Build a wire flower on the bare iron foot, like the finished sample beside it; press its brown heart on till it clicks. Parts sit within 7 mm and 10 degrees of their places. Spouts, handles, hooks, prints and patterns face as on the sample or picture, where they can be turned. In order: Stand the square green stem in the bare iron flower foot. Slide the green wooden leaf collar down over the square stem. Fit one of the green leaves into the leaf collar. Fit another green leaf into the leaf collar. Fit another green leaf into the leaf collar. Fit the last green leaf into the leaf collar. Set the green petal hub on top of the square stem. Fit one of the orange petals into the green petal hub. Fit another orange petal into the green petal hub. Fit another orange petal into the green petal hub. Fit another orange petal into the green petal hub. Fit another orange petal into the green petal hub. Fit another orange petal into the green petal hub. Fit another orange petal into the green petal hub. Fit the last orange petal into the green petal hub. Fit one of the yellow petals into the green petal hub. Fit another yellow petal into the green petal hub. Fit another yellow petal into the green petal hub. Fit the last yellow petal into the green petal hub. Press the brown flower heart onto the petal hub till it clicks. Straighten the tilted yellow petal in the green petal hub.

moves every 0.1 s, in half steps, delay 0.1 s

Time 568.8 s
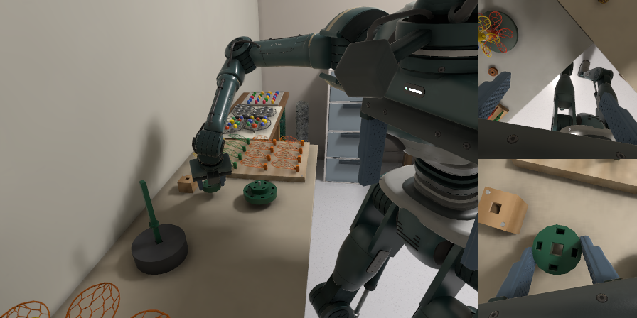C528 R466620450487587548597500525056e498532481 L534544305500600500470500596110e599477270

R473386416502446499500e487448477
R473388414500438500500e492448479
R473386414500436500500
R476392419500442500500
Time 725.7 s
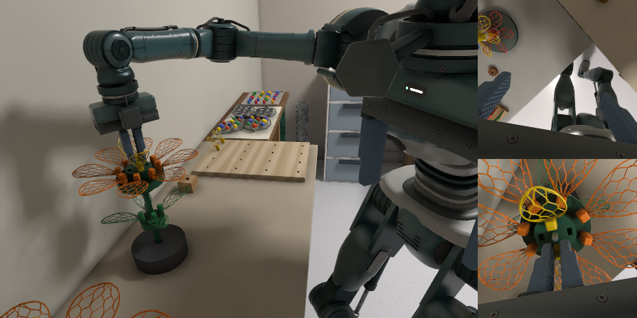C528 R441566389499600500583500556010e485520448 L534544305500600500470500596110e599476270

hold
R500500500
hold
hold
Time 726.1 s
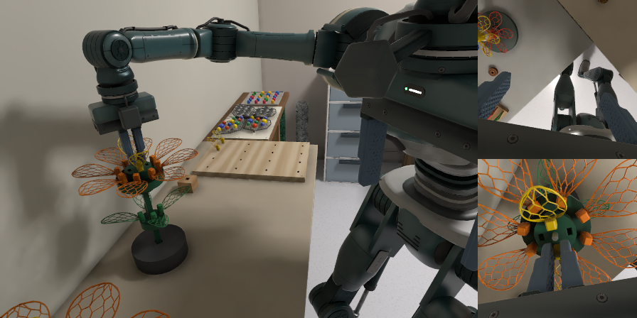C528 R441566389499600501583500556010e485519448 L534544305500600500470500596110e599476270

hold
hold
R500500500500500500506
hold
hold
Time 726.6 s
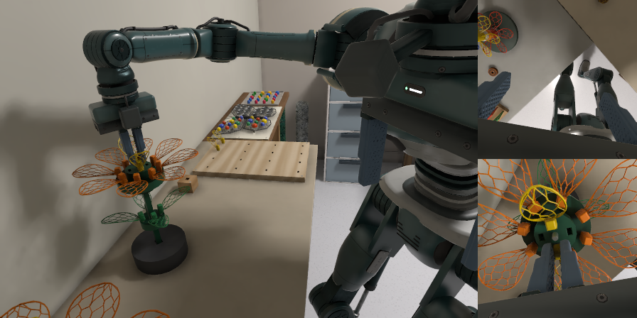C528 R441566389499600501583500556015e485519448 L534544305500600500470500596110e599476271

hold
R500490500
R500470500
R501450502
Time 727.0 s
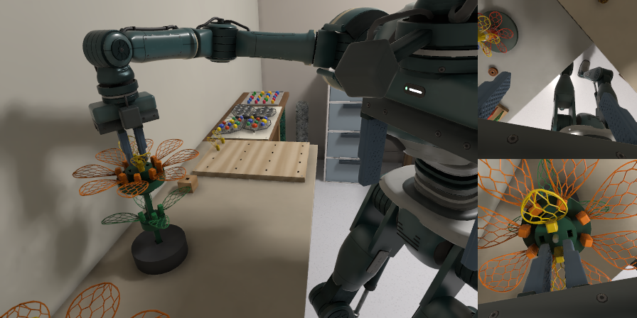C528 R441564390499600501583500556016e486518448 L534544305500600500470500596110e599476271

R502440508502502499500
R506444527502508499532
R512456561500520500500
R516472597501534502500e523488585
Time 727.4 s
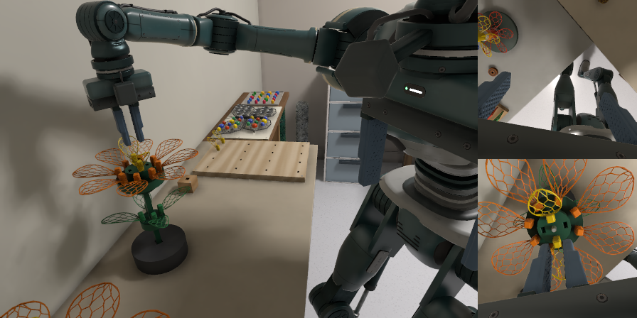C528 R441554392500600501584500554019e486515449 L534544305500600500470500596110e599476271

R521486621502544501500e532496601
R523502629504552501500e539506603
R523522629504560501500e544514598
R523538627506564500500
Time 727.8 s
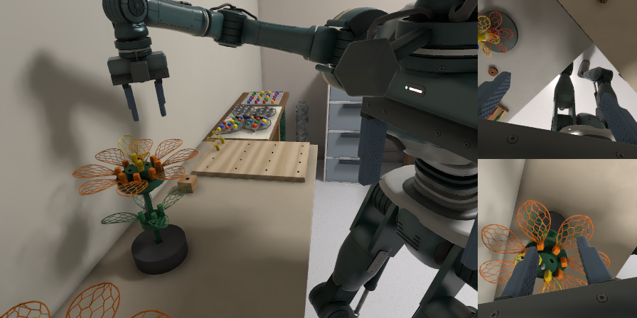C528 R446550415499600503597500526048e493514469 L534544305500600500470500596110e599476270

R524550624508568500500
R523558620508570498500
R524564618508572498500
R523566614508572498500
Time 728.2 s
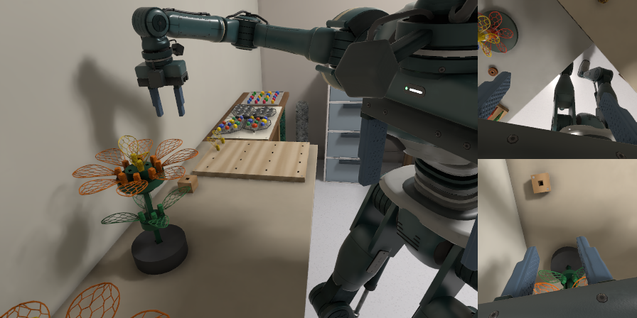C528 R451560442502600507597500477048e503520487 L534544305500600500470500596110e599476270

R525570613507574496500
R525570612507574494500
R525570613507576494500
R527570611507574494500
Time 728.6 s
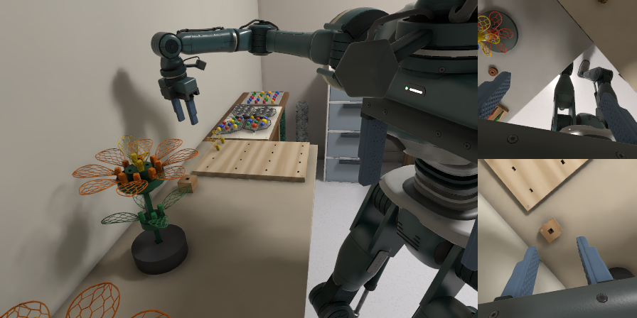C528 R457577469511599509566500425048e517527500 L534544305500600500470500596110e599476270

R526568609505570494500
R526566609502566493500
R526564609500562494500
R527564611501560496500
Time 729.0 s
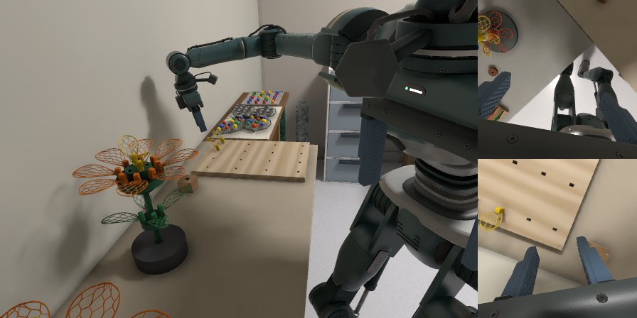C528 R462591492520598503520499402048e525530505 L534544305500600500470500596110e599476270

R527564611501556498500
R524558603501546498500
R521552592501536498500
R514546567502524499500
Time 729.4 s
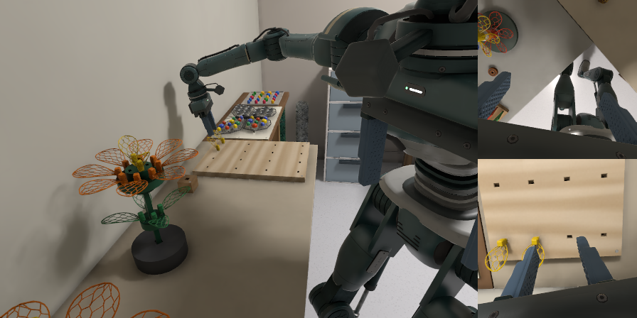C528 R468604515523597495482500402048e526532505 L534544305500600500470500596110e599476270

R508542533e484504494
R503532510500502500500
R498514501
R500506500
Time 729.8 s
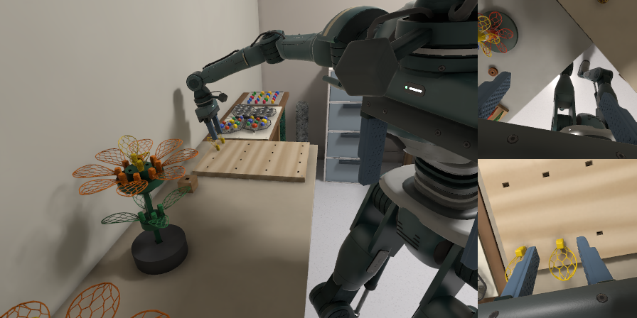C528 R469612522522597494474500403048e524533504 L534544305500600500470500596110e598476270

R499500498
hold
hold
R499514498500500500472
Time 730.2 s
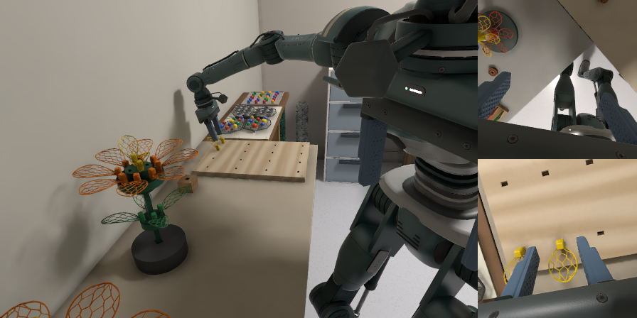C528 R469612521522597494474500403048e524533504 L534544305500600500470500596110e598476270

R499528498500502500500
R500534500
R501530502
R500524500498500501500
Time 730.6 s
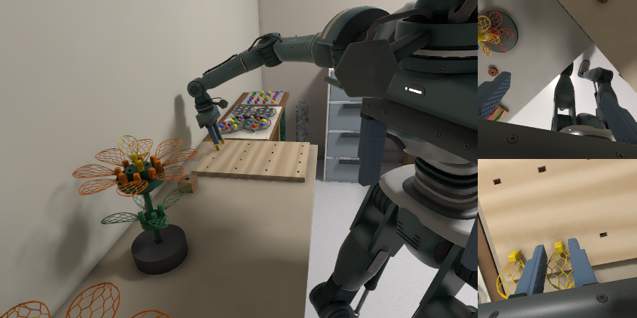C528 R469618521522597494473500404020e522535503 L534544305500600500470500596110e598476270

R500520500498500501489
R500512500
R500504500
hold
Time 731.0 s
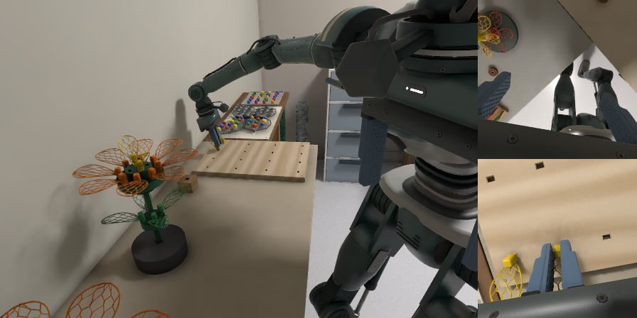C528 R469621521522597493473499404010e521536502 L534544305500600500470500596110e598476270

R500500500500500500497
R500484500
R499464496
R493458477
R487462450
